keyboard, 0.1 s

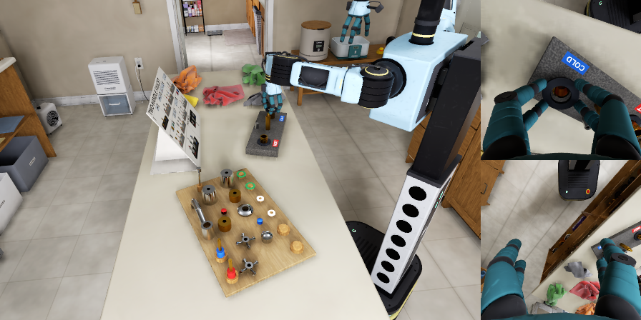R 452 399 1337, 0 100 0, -70 0 -71, 112, tips 19 -66 131, 19 66 131, -19 66 131, -19 -66 131. L 116 688 1283, 0 100 0, 34 0 -94, 38, tips 19 27 131, 19 -28 131, -19 -27 131, -19 28 131. Base. Camera 767, -2 61 80, 100 4 0

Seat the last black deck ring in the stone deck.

L> f2 x15
